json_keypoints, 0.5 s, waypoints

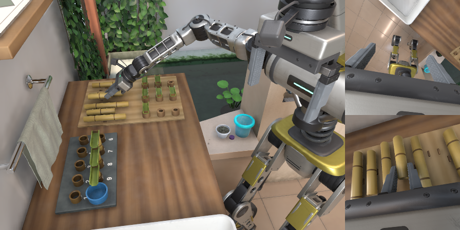R 460 -668 50, 68 -34 -65, -44 -90 0, 23. L 389 109 480, 0 0 -100, 0 -100 0, 110. Base. Camera 737 333 748, -40 -66 -64, -85 53 -2
{"right": {"points": [377.7, -627.4, 127.6, 469.3, -648.8, 50.2, 450.4, -686.9, 49.9]}, "left": {"points": [388.7, 109.3, 600.2, 388.8, 44.3, 480.3, 388.7, 174.3, 480.2]}, "base": [0.0, 0.0, 0.000]}

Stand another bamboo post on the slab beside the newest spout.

{"right": {"points": [375.1, -623.9, 182.2, 452.5, -624.9, 89.3, 446.3, -654.0, 89.2]}, "left": {"points": [388.6, 109.9, 600.3, 388.6, 44.9, 480.3, 388.5, 174.9, 480.3]}, "base": [-0.1, 0.0, 0.000]}
